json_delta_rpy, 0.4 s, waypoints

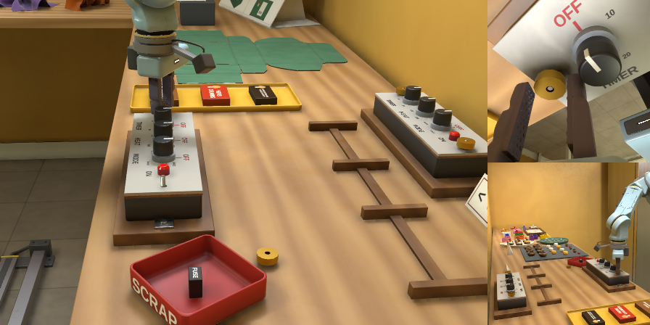R 553 124 81, 0 0 -100, -45 -89 0, 31. Camera 571 -777 398, 12 90 -42, 99 -12 3

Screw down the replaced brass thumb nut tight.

{"arm": {"position": {"x": 1.1, "y": 2.2, "z": -0.8}, "rotation": {"roll": 0.0, "pitch": 0.0, "yaw": -0.4}, "grip": 0.26}}
